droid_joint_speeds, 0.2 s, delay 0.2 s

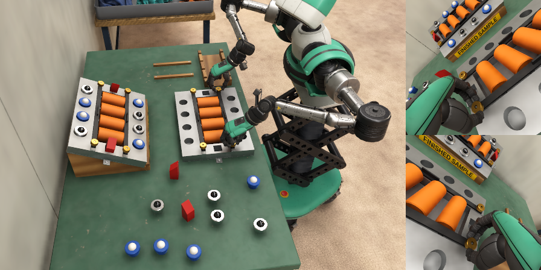R joints 112 30 -101 127 58 -88 104, 434 -6 52, 1 1 -100, 100 -7 1, 18, tips 12 30 123, 24 61 124, 7 64 125, -9 40 59, -21 40 54. L joints 81 102 -72 136 68 -54 38, 429 334 53, 1 1 -100, -100 7 -1, 17, tips 19 -31 124, 24 -65 125, 6 -62 125, -10 -40 59, -21 -39 53. Torso joints 186. Base. Camera 658 1310 1061, -8 -71 -70, -99 12 0

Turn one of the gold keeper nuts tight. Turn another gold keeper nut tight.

[0.13, -0.37, -0.11, -0.31, 0.44, -0.38, 0.85, 0.98, 0.002, 0.005, -0.003, -0.002, -0.006, -0.001, 0.000, 0.000, 0.000, -0.002, 0.004, -0.005, -0.002, 0.005, -0.005, 0.03, -0.03, -0.04, -0.28, 0.95, 0.05, -1.56, 0.98, 0.000, 0.000, 0.000, 0.000, 0.000, 0.000, 0.000, 0.000, 0.000, 0.000, -0.003, -0.005, 0.000, 0.000, 0.000, 0.005, 0.000, 0.000, 0.00]
